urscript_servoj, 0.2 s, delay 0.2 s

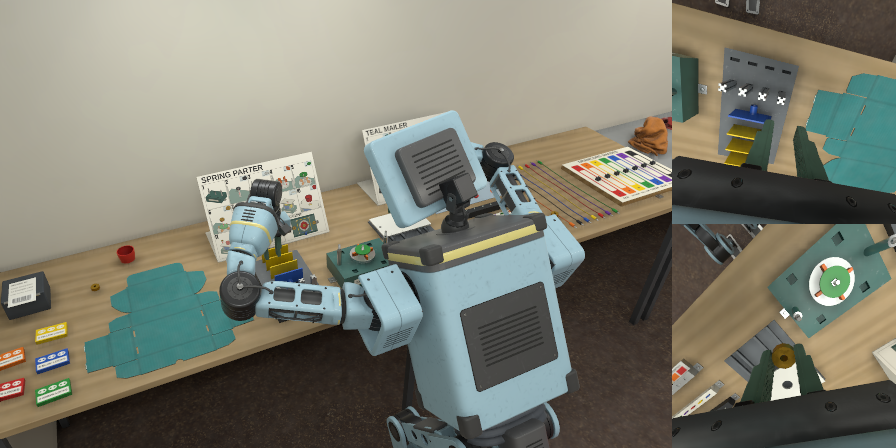R joints 140 17 -86 91 -72 99 -77, 485 -32 1015, 0 0 -100, 45 89 0, 25. L joints 140 71 -83 107 103 -111 38, 446 402 1010, -1 1 -100, 1 100 1, 25. Torso joints 330. Base. Camera -766 738 2002, 74 -33 -58, -42 -91 -1
servoj([2.4515, 0.2887, -1.4947, 1.5854, -1.2574, 1.7323, -1.3442]) # right
rq_move(197) # right
servoj([2.4398, 1.2401, -1.4565, 1.8721, 1.7937, -1.9328, 0.6719]) # left
rq_move(196) # left
set_torso([0.330])
set_base([0.000, 0.000, 0.0000])

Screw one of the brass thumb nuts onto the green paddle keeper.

servoj([2.3967, 0.1348, -1.4630, 1.4774, -1.3223, 1.7410, -1.9618]) # right
rq_move(223) # right
servoj([2.4421, 1.2397, -1.4552, 1.8711, 1.7950, -1.9349, 0.6719]) # left
set_torso([0.329])
